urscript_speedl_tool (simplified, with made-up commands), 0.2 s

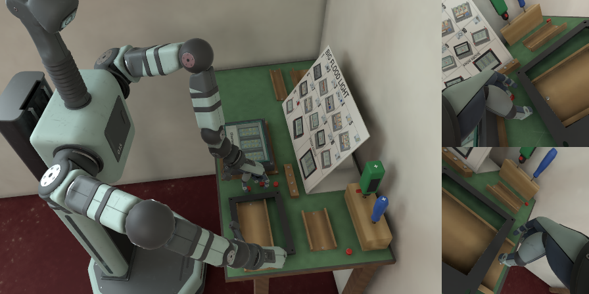R 59 1054 449, -2 98 21, 100 0 6, 33, tips 12 8 105, 12 70 105, 5 36 63, -9 34 56. L 31 1061 695, 4 96 -27, -99 -1 -16, 33, tips 13 -8 104, 13 -71 105, 5 -37 63, -8 -34 56. Base. Camera 1869, -6 77 64, 100 8 0

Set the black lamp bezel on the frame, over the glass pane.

right: speedl(in_tool([-0.005, 0.003, 0.034, 0.00, 0.00, 0.00]), a=5)
right: rq_move(152)
right: set_thumb([0.000, 0.000, 0.000])
right: set_index([0.000, 0.000, 0.000])
right: set_middle([0.000, 0.000, 0.000])
right: set_ring([0.000, 0.000, 0.000])
left: speedl(in_tool([-0.011, 0.002, 0.034, 0.00, 0.00, 0.00]), a=5)
left: rq_move(149)
left: set_thumb([0.000, 0.000, 0.000])
left: set_index([0.000, 0.000, 0.000])
left: set_middle([0.000, 0.000, 0.000])
left: set_ring([0.000, 0.000, 0.000])
set_base([0.000, 0.000, 0.00])
